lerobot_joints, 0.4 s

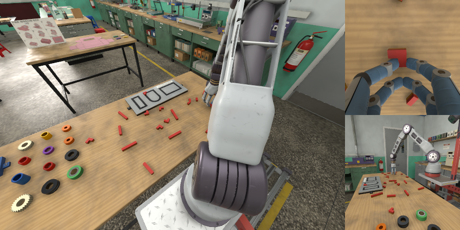R joints 50 40 108 2 31 -141, 625 -410 34, 2 1 -100, 3 100 1, 8, tips 18 -12 147, 18 12 147, -18 6 146, -18 -5 146. Torso joints 424. Base. Head -36 47. Camera 270 143 574, 55 -40 -74, -59 -81 0
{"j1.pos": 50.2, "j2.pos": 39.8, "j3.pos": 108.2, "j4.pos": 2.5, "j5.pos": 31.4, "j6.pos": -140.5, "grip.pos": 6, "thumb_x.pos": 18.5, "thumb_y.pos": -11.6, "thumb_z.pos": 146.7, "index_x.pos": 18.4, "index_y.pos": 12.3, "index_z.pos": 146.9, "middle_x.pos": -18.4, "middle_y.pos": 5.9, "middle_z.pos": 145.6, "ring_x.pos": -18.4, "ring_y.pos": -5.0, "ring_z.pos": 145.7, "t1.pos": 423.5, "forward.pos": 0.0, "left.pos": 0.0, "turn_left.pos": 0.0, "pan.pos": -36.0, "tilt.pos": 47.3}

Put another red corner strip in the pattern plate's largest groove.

{"j1.pos": 45.7, "j2.pos": 37.5, "j3.pos": 106.2, "j4.pos": 2.0, "j5.pos": 35.7, "j6.pos": -135.9, "grip.pos": 0, "thumb_x.pos": 18.5, "thumb_y.pos": 0.1, "thumb_z.pos": 141.8, "index_x.pos": 18.4, "index_y.pos": -5.5, "index_z.pos": 139.1, "middle_x.pos": -18.4, "middle_y.pos": -7.9, "middle_z.pos": 138.6, "ring_x.pos": -18.4, "ring_y.pos": 9.4, "ring_z.pos": 138.8, "t1.pos": 423.5, "forward.pos": 0.0, "left.pos": 0.1, "turn_left.pos": 0.0, "pan.pos": -35.9, "tilt.pos": 47.3}
